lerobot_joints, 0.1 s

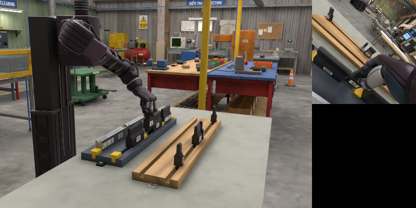R joints 88 71 -123 134 22 -68 101, 399 -259 107, 1 -1 -100, 96 -28 1, 7, tips 13 29 104, 20 49 105, 6 49 105, -8 34 48, -18 34 43. Torso joints 773. Base. Camera 542 -1367 404, -10 97 -22, 99 11 2
{"j1.pos": 87.6, "j2.pos": 71.3, "j3.pos": -123.2, "j4.pos": 133.6, "j5.pos": 22.2, "j6.pos": -68.3, "j7.pos": 101.3, "grip.pos": 9, "thumb_x.pos": 12.6, "thumb_y.pos": 29.1, "thumb_z.pos": 104.0, "index_x.pos": 19.8, "index_y.pos": 48.7, "index_z.pos": 105.4, "middle_x.pos": 5.8, "middle_y.pos": 49.0, "middle_z.pos": 105.3, "ring_x.pos": -8.1, "ring_y.pos": 34.1, "ring_z.pos": 47.8, "little_x.pos": -18.0, "little_y.pos": 34.1, "little_z.pos": 43.3, "t1.pos": 773.5, "forward.pos": 0.0, "left.pos": 0.0, "turn_left.pos": 0.0}

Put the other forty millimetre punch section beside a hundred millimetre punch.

{"j1.pos": 85.9, "j2.pos": 70.5, "j3.pos": -123.8, "j4.pos": 133.4, "j5.pos": 20.1, "j6.pos": -68.3, "j7.pos": 103.2, "grip.pos": 0, "thumb_x.pos": 14.5, "thumb_y.pos": 45.3, "thumb_z.pos": 98.0, "index_x.pos": 18.1, "index_y.pos": 39.6, "index_z.pos": 102.0, "middle_x.pos": 4.6, "middle_y.pos": 40.8, "middle_z.pos": 101.6, "ring_x.pos": -8.2, "ring_y.pos": 33.8, "ring_z.pos": 48.4, "little_x.pos": -17.7, "little_y.pos": 34.2, "little_z.pos": 43.3, "t1.pos": 774.8, "forward.pos": -0.2, "left.pos": 0.0, "turn_left.pos": 0.0}
